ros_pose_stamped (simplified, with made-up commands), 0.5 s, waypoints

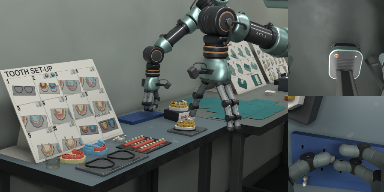R 234 -589 851, 0 0 -100, 87 50 0, 6, tips 0 -15 131, 12 12 130, -12 3 130. L 572 144 1020, 0 0 -100, 0 -100 0, 126, tips 0 75 145, 12 -74 147, -12 -74 147. Base. Camera 1363 995 1293, -56 -81 -19, -83 56 2
right_pose: {position: {x: 0.2342, y: -0.5890, z: 0.8514}, orientation: {x: 0.500, y: 0.866, z: 0.000, w: 0.003}}
right_gripper: {position: 0.0057}
right_thumb: {thumb_x: 0.0000, thumb_y: -0.0150, thumb_z: 0.1305}
right_index: {index_x: 0.0115, index_y: 0.0121, index_z: 0.1302}
right_middle: {middle_x: -0.0115, middle_y: 0.0035, middle_z: 0.1302}
left_pose: {position: {x: 0.5723, y: 0.1443, z: 1.0204}, orientation: {x: -1.000, y: 0.000, z: 0.001, w: 0.001}}
left_gripper: {position: 0.1261}
left_thumb: {thumb_x: 0.0000, thumb_y: 0.0751, thumb_z: 0.1454}
left_index: {index_x: 0.0115, index_y: -0.0741, index_z: 0.1465}
left_middle: {middle_x: -0.0115, middle_y: -0.0741, middle_z: 0.1465}
base: {forward: 0.0000, left: 0.0000, turn_left: 0.000}

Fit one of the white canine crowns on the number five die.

right_pose: {position: {x: 0.2351, y: -0.4165, z: 0.8766}, orientation: {x: 0.245, y: 0.969, z: -0.031, w: -0.005}}
right_gripper: {position: 0.0037}
right_thumb: {thumb_x: 0.0000, thumb_y: -0.0134, thumb_z: 0.1297}
right_index: {index_x: 0.0115, index_y: 0.0123, index_z: 0.1301}
right_middle: {middle_x: -0.0115, middle_y: 0.0012, middle_z: 0.1287}
left_pose: {position: {x: 0.5721, y: 0.1446, z: 1.0205}, orientation: {x: -1.000, y: 0.000, z: 0.001, w: 0.000}}
base: {forward: 0.0001, left: 0.0000, turn_left: 0.000}
